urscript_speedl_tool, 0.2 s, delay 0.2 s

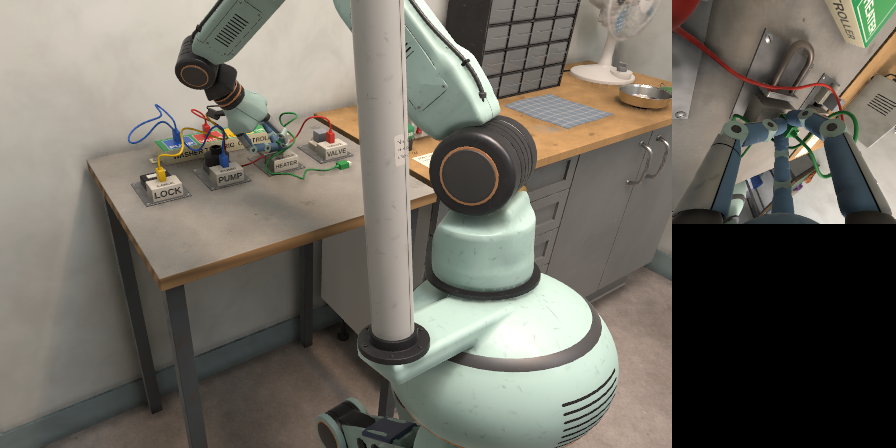R -116 458 1085, 51 78 37, 66 -62 42, 7, tips 0 -5 142, 13 3 147, -14 5 146. Base. Camera 1317, 1 52 86, 100 -3 0

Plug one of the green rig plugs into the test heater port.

speedl(in_tool([0.000, -0.004, 0.004, 0.00, 0.00, 0.00]), a=5)
rq_move(255)
set_thumb([0.000, 0.008, -0.006])
set_index([-0.009, -0.006, -0.014])
set_middle([0.010, -0.008, -0.010])
set_base([0.000, 0.000, 0.00])
